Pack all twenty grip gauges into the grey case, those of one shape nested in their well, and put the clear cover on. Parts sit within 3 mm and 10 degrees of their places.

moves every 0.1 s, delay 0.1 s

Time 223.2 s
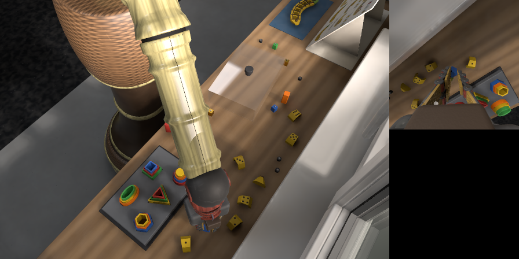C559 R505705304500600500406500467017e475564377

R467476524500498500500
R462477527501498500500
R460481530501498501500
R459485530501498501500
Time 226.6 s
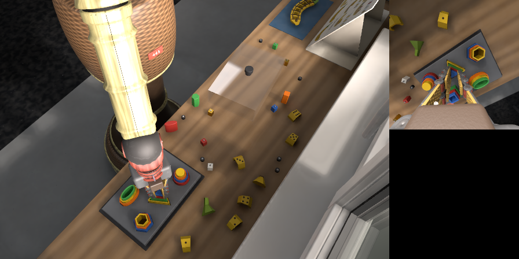C559 R471710328499600501408499461017e458552381

R500474501
R501465501
R500468503
R500482502
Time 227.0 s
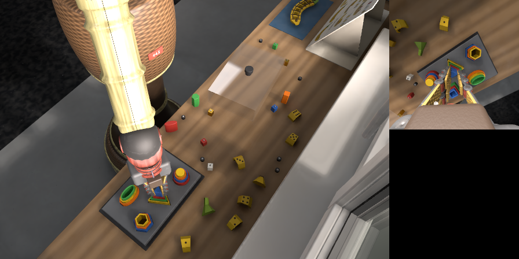C559 R472702328499600500408499461017e458545384

R500495500
R500502501
hold
hold
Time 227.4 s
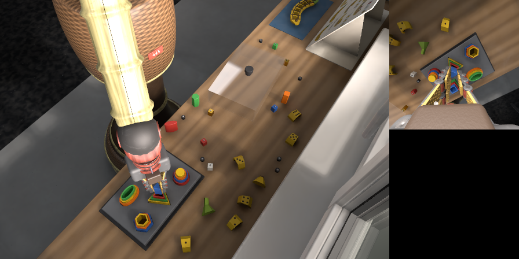C559 R472699328499600501408499461017e457543385

hold
hold
hold
hold
